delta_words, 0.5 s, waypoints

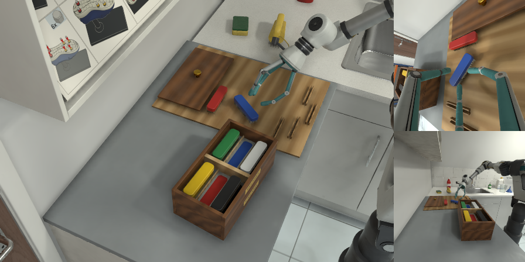R 195 1015 1071, -65 68 -33, 61 73 31, 49, tips 0 -31 200, 26 16 199, -27 16 200. Base. Camera 1087, 0 74 67, 100 0 0

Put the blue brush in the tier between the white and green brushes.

R left 21 down 2 near 10 tipaway 16 tipright 33 open 1t500500500i501500500m500500500 B500500500
